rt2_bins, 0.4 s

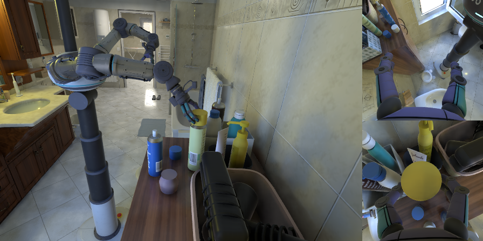R 527 -415 202, 64 -28 -72, -41 -91 0, 50, tips 0 -32 95, 8 30 97, -8 29 97. L 305 81 276, -22 -72 -65, -85 47 -23, 83, tips 0 50 96, 8 -49 97, -8 -49 97. Camera 436 -962 441, 7 90 -42, 100 -5 4

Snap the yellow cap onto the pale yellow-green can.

0 115 134 138 129 131 132 60 128 123 129 128 134 127 128 134 128 128 128 128 128 128 128 0 128 128 128 128 128 128 128 128 128
